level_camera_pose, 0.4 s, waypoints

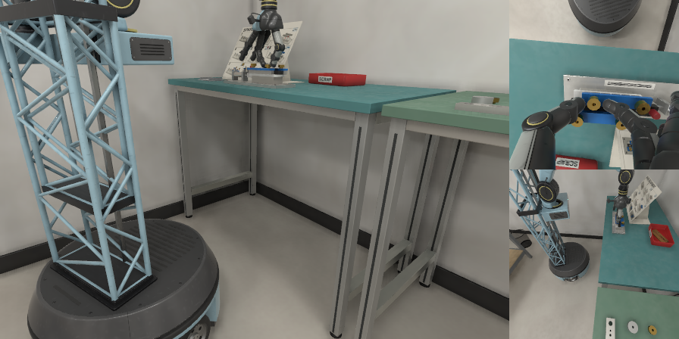R 52 4 1226, 0 100 -1, -66 1 75, 30, tips 0 -28 176, 30 125 157, 0 25 178, -30 125 157. Base. Camera 951, 0 35 94, 100 -1 0
R513501557500600499434501575030t500500500i500500500m500500500r500500500 B500500500

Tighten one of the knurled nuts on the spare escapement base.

R513501556500600499434501575005t500512499i500502498m500483497r500501499
